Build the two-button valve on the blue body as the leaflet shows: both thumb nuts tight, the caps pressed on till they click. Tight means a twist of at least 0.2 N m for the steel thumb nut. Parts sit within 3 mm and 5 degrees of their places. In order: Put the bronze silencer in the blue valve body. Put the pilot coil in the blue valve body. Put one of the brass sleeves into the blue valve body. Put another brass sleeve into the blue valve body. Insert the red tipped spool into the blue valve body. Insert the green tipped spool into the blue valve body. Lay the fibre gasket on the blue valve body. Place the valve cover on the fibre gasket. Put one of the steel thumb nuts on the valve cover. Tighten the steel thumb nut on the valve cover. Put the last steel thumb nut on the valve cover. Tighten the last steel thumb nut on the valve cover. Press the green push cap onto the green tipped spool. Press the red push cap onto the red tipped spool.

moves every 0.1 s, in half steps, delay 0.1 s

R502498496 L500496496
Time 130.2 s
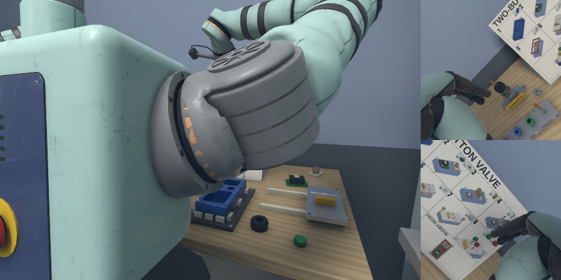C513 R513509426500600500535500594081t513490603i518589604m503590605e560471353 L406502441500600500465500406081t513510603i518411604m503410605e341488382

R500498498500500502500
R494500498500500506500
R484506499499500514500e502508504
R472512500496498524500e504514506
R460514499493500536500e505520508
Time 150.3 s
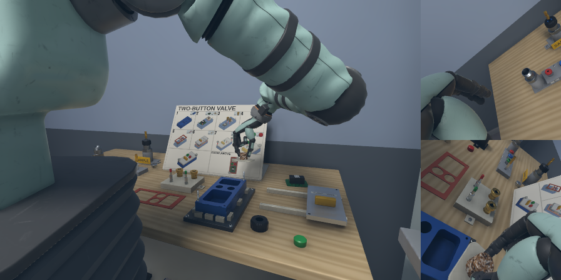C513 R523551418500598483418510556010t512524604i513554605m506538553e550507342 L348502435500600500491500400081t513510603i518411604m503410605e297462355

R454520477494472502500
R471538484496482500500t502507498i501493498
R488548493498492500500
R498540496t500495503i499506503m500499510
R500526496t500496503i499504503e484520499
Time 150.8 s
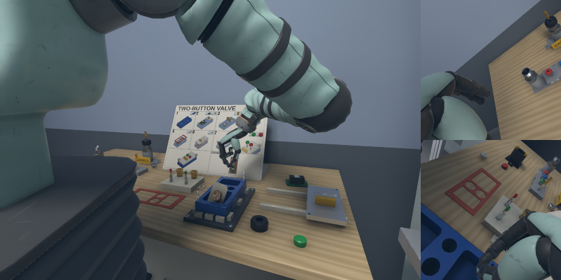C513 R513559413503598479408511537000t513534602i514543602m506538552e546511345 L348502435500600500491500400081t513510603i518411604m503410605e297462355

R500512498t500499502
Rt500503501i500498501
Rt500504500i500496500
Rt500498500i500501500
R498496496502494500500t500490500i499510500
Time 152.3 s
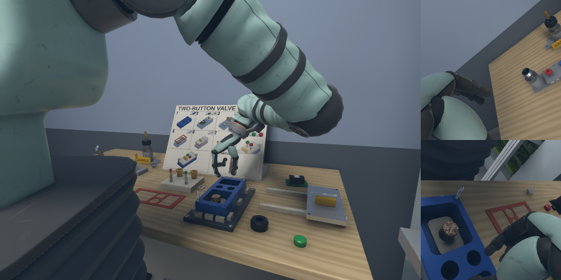C513 R510562406509599489401508488018t513518604i513561606m506537562e544512346 L348502435500600500491500400081t513510603i518411604m503410605e297462355

R491494481502464504500
R491496481502464504500
R491498481502466504500
R493500481502466504500e494504506
R493500481504466504500e494506504
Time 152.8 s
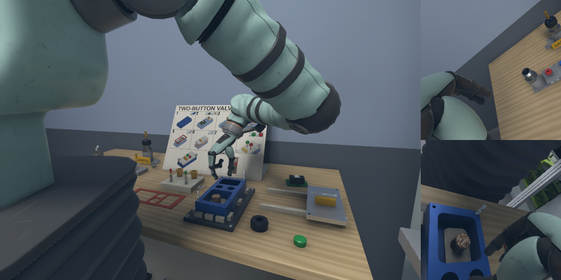C513 R507561401508599494410505456018t513518604i513561606m506537562e544511348 L348502435500600500491500400081t513510603i518411604m503410605e297462355

R491500481502466504500e496502506
R491502479502464504500
R491502481502464504500
R493502481500466504500
R493502481500466504500
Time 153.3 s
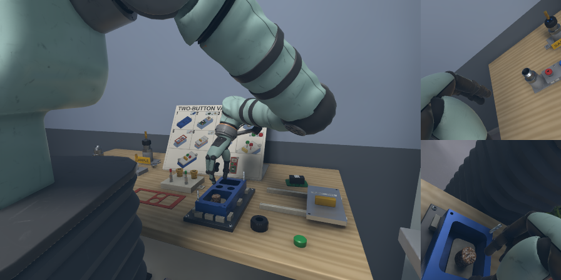C513 R505562397505600499431503428018t513518604i513561606m506537562e543512349 L348502435500600500491500400081t513510603i518411604m503410605e297462355

R493502481502466504500
R493502481500468506500
R493502483500470504500
R495502488500476502500
R497500490500484502500
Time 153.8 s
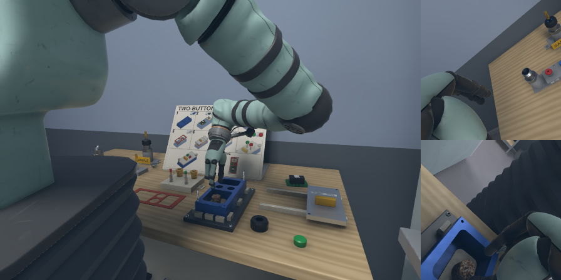C513 R503564392501600501456501410018t513518604i513561606m506537562e542511351 L348502435500600500491500400081t513510603i518411604m503410605e297462355

R498498494500492502500
hold
R500498498
R500498498500500500500
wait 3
R502498498
hold
hold
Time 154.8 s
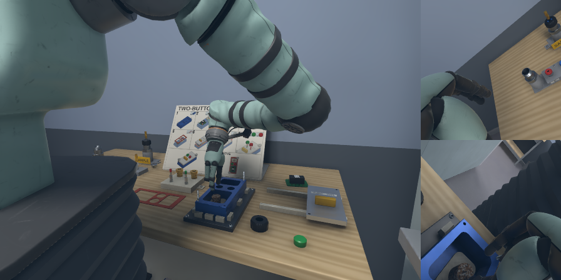C513 R502564391500600500464500407018t513518604i513561606m506537562e542511352 L348502435500600500491500400081t513510603i518411604m503410605e297462355

R500514498
R500528498e482524493
R500528496e480526493
R502526496
R502522498
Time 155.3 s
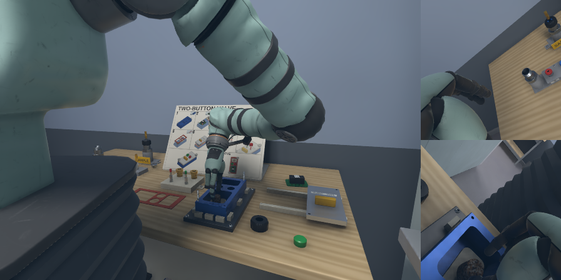C513 R502570391500600500464500407018t513518604i513561606m506537562e539515350 L348502435500600500491500400081t513510603i518411604m503410605e297462355

R500516498
R500508498
hold
hold
Rt500503500i500497500
Rt500505500i500494500
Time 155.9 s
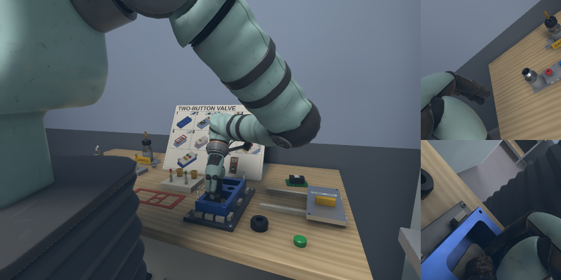C513 R502573391500600500464500407018t513518604i513561606m506537562e537518349 L348502435500600500491500400081t513510603i518411604m503410605e297462355

Rt500505500
Rt500505500i500494500
Rt500500499i500498500
Rt501506499i501493498m500500499
Rt501512497i502487496m500500497
Rt501517495i502484494
R500496498t501516495m500500497
